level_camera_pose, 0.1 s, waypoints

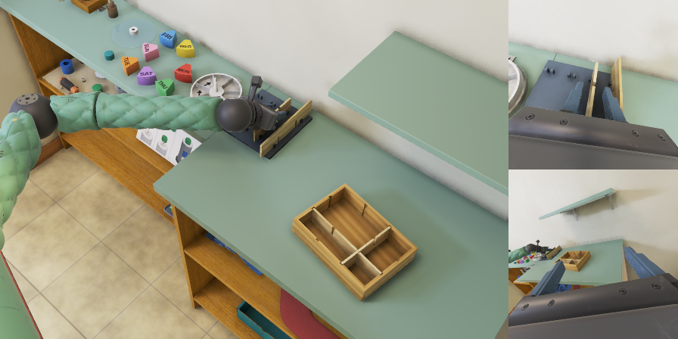R 280 900 186, 38 7 92, 92 7 -38, 110. L 59 1101 1087, 52 58 63, 77 0 -64, 36. Base. Camera 1979, 0 78 62, 100 0 0
R570725297538507592592507462110 L515775522552558563577500436036 B500500500

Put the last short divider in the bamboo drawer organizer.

L515775522552558563577500436000 B500500501
